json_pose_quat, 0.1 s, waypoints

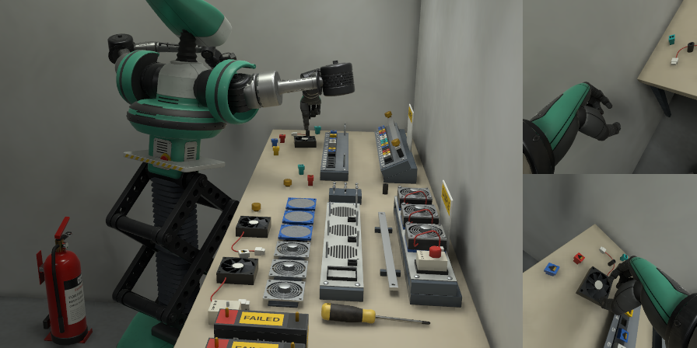R 503 -161 942, 2 -1 -100, 80 60 1, 20, tips 15 22 124, 15 71 125, 6 43 74, -10 40 65, -21 40 59. L 491 188 1014, 1 0 -100, -100 0 -1, 20, tips 16 -23 125, 15 -71 126, 7 -43 74, -10 -40 66, -21 -39 60. Base. Camera -1436 -1449 1509, 75 58 -31, 61 -79 -1
{"right": {"position": [0.503, -0.161, 0.942], "rotation": [0.010, 0.447, 0.894, 0.000], "gripper": 0.020, "thumb": [0.015, 0.022, 0.124], "index": [0.015, 0.071, 0.125], "middle": [0.006, 0.043, 0.074], "ring": [-0.010, 0.040, 0.065], "little": [-0.021, 0.040, 0.059]}, "left": {"position": [0.491, 0.188, 1.014], "rotation": [0.003, -0.708, 0.707, -0.004], "gripper": 0.020, "thumb": [0.016, -0.023, 0.125], "index": [0.015, -0.071, 0.126], "middle": [0.007, -0.043, 0.074], "ring": [-0.010, -0.040, 0.066], "little": [-0.021, -0.039, 0.060]}, "base": [0.000, 0.000, 0.000]}

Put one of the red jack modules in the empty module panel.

{"right": {"position": [0.502, -0.137, 0.942], "rotation": [0.006, 0.277, 0.961, 0.004], "thumb": [0.014, 0.023, 0.124], "index": [0.015, 0.071, 0.126], "middle": [0.006, 0.044, 0.074], "ring": [-0.010, 0.040, 0.066], "little": [-0.021, 0.039, 0.060]}, "left": {"rotation": [0.002, -0.708, 0.706, -0.003], "gripper": 0.019, "thumb": [0.016, -0.021, 0.125], "index": [0.015, -0.072, 0.126]}}
